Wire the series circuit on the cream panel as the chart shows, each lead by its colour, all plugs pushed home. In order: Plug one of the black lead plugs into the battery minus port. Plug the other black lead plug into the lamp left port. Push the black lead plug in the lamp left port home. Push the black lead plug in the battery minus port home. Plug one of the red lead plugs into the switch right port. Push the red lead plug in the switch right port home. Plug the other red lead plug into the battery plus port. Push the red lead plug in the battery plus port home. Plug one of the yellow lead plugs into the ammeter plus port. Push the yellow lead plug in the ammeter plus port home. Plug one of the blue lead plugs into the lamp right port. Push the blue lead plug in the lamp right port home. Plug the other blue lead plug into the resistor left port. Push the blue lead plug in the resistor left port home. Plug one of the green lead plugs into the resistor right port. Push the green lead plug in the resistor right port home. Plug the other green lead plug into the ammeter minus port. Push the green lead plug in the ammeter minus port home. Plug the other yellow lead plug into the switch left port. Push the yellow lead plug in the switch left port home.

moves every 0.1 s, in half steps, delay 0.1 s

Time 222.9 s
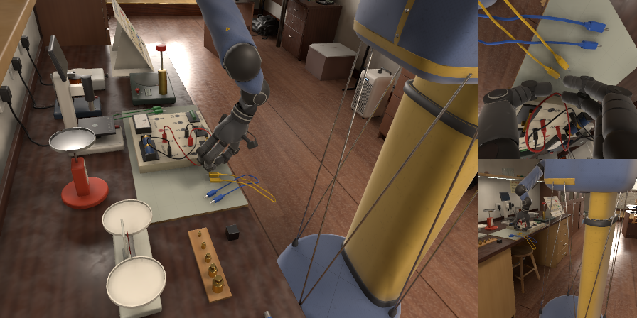C536 R498664450464593497441474424015t500481658i515518660m485518660e474530533

R508530512e508508537
R501510527499496498500
R500496523
R500494506
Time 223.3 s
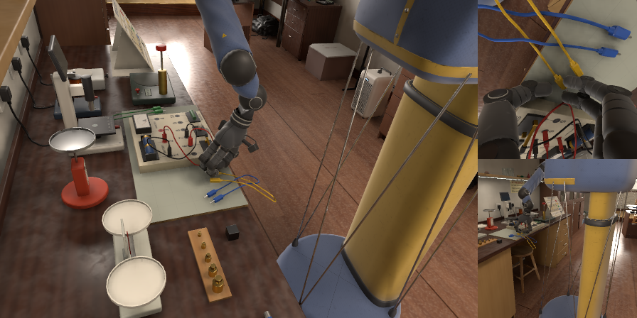C536 R498668453465594495444475421015t500481658i515518660m485518660e474531538

R501496498
hold
R503496497
hold
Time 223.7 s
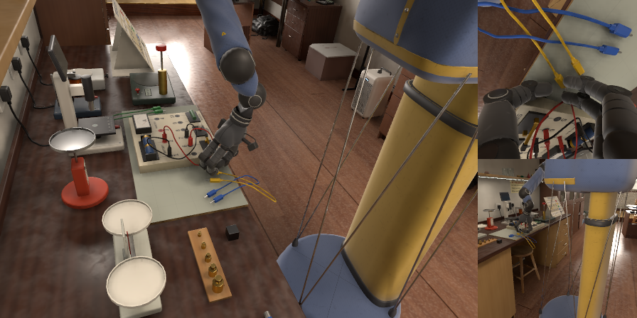C536 R498667453466594495444475421015t500481658i515518660m485518660e475530539

hold
hold
R502498499
hold
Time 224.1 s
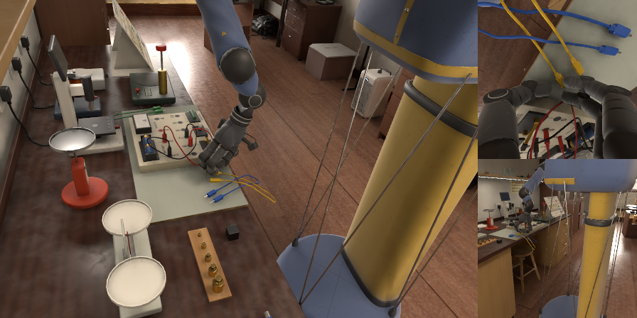C536 R498667453466594495444475421015t500481658i515518660m485518660e475530539

R503500497505502511500e505524480
R507504494513500523500
R509508489515500533500
R507506488515500533500t500504500m500495500
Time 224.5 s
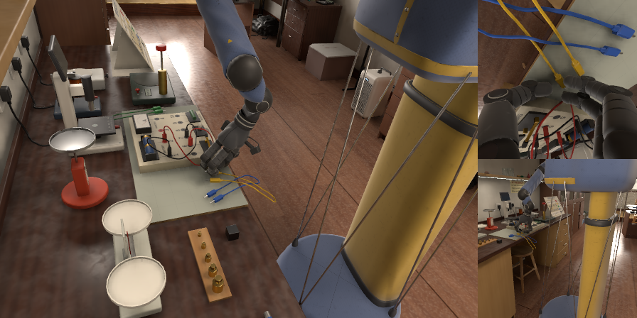C536 R498668453454589500447473420015t500481658i515519660m485518660e476537527

R503502489510500522500
Rt500504500m500495500
R499502498t500504500i500501500m500495500
Rm500495500
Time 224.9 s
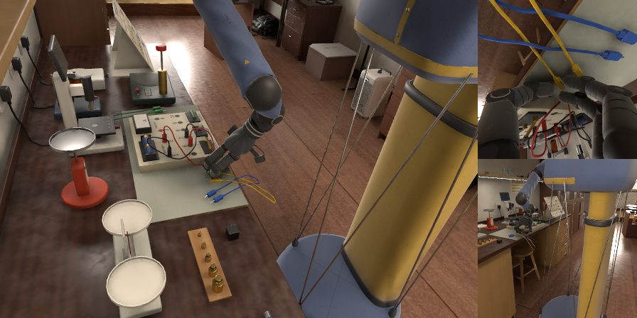C536 R499668452447584504450472418008t500485658i515519660m485512660e477541516

Rt500503500m500495500
Rt500503500m500496500
Rt500504500
hold
